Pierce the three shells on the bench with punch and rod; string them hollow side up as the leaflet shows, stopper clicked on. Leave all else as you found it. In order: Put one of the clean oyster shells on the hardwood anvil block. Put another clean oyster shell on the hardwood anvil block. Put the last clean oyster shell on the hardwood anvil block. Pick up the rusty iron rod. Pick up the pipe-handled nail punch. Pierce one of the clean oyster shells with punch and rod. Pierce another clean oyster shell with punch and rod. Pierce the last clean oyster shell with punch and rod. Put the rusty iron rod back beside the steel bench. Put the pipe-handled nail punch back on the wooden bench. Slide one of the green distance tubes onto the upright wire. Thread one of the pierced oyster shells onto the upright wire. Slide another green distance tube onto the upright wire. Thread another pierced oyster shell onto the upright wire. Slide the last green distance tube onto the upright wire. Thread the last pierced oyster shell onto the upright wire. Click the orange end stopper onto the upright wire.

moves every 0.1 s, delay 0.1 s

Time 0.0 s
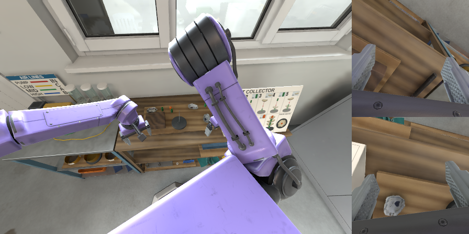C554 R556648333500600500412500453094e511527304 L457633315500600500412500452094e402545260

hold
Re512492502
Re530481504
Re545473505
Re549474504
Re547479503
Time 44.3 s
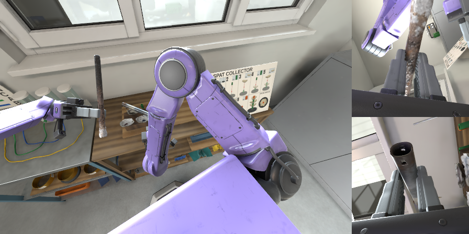C554 R470615333477498597493600500022e504540308 L439579313599491489514583554017e388545244

R489527497500492491500e498528517 L506488501492492495500
R495523499500496496500e496524511
R500515500
L500499500
hold
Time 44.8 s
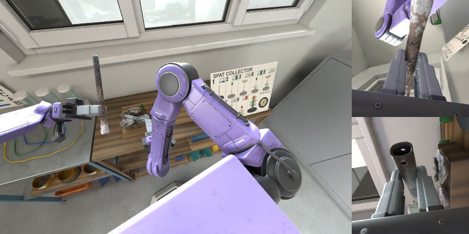C554 R467625333469500595501600500022e502549312 L440577313599487497513586549017e388543241

hold
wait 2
L501498499501500499500
L501497499
hold
hold
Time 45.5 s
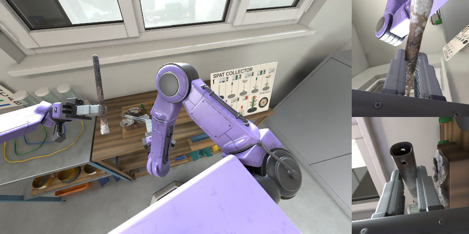C554 R467624333470500595501600500022e502549313 L440576313599486496514586549017e387543242

hold
R500501500500499501500 L501498500500499496500
R500503499500498502500 L500497500498498492500
R500505499 L500497500496497489500
R500505499 L500497499496498489500
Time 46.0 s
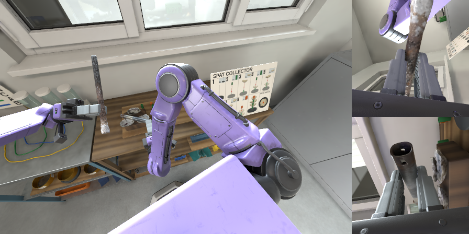C554 R467626333468500595499600500022e502550313 L440576313598479499519586547017e386545241

L500498499
hold
L501498500500500499500
hold
hold
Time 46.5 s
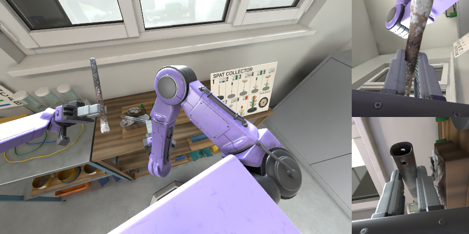C554 R467626333468500595499600500022e501551312 L440575313596472501525586545017e385547241

L501499499
hold
hold
hold
R500498499
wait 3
R501501500
R501502500
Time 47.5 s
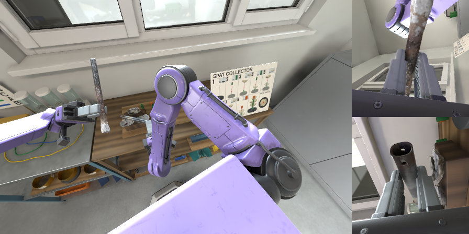C554 R467626333468500595499600500022e502550312 L440576313596472501525586545017e385547241

hold
hold
hold
R500501500
R500502500
hold
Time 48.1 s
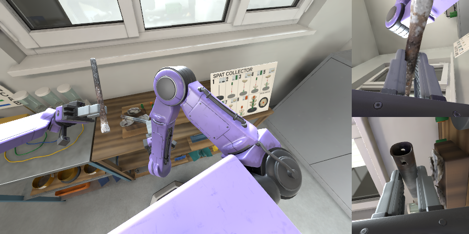C554 R467627333468499595498600500022e500551312 L440576313596472501524586545017e385547241

hold
hold
L500552502487499509500
L500609505472499518500e512522532
L499669511456499527500e524547556
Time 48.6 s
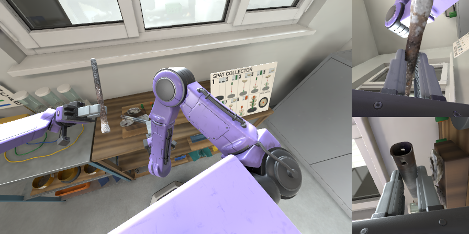C554 R467627333468499595498600500022e500551312 L440585314598479503519591537017e386550246

L499669514456500528500e531561559
L501559504486500510500e512519521
L502424492521499489500e487467473
R500500499500499498500 L501342488540499475500e474442446
L500350488538500476500e479458450
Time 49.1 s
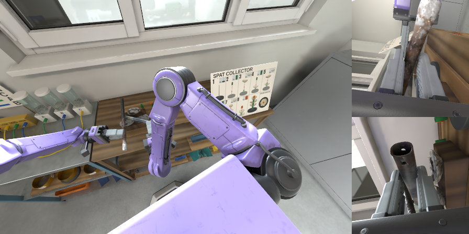C554 R467627333468499595498600500022e500551311 L440610315600493507506599516018e388552249

L499448494514500491500e492488482
L499557502485500509500e506514517
L499650512461500523500e522546551
L499665514457500526500e530563558
R500500500 L501558504486500510500e511521521
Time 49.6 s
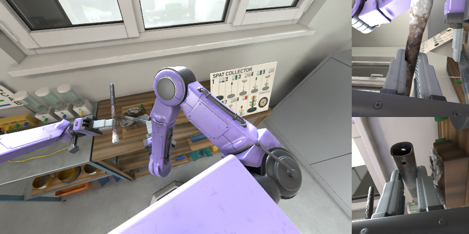C554 R467627333467499594498600500022e501551312 L440608316599492507507598517017e389554251

L502423492521499489500e486467472
L501341488540499476500e474440445
L499349488539500476500e479457450
L499447495514500492500e493487483
L499556503485500509500e506514517
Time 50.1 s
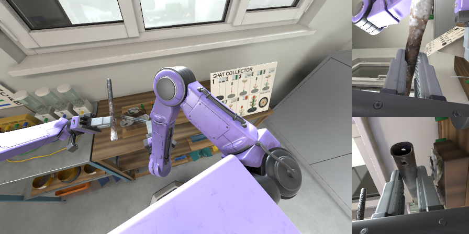C554 R467627333467499595499600500022e501551313 L441589315598481505517592534017e386549245

L499649512461500523500e522546551
L499664514457500526500e529563557
L501557504486500510500e511520520
L502422492521499489500e486466471
L501340488540499474500e473442445
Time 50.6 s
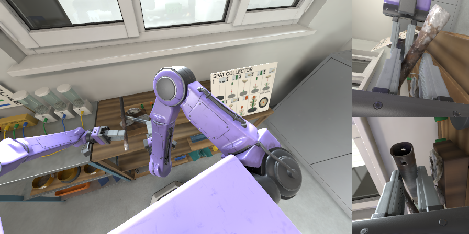C554 R467627332467500595498600500022e501551312 L440630317600505506495600500029e394564259

L500340488541500474500e478457448
L498394492528501483500e488478468
L498448496514501491500
L499485499
L500495500
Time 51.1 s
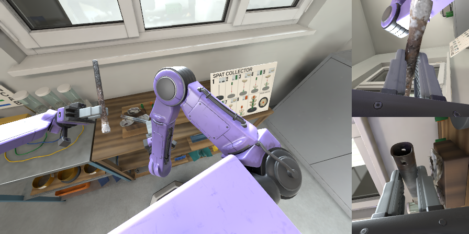C554 R467627333467500594499600500022e501551312 L440577314597474502523587545017e385547242

hold
L501506500499500501500
L501550504487501509500
L501604508473503518500e514524535
L499659511458502526500e525547555
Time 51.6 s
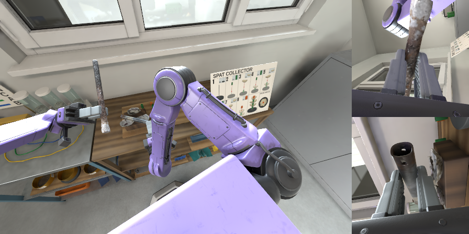C554 R467627333467500595499600500022e501551312 L440586315598479503519591536017e387551247

L499666510457501528500e531561557
L500558502486500510500e510520518
L500423495521499489500e486468473
L500341493540498476500e474441448
L500349492539500476500e481456454
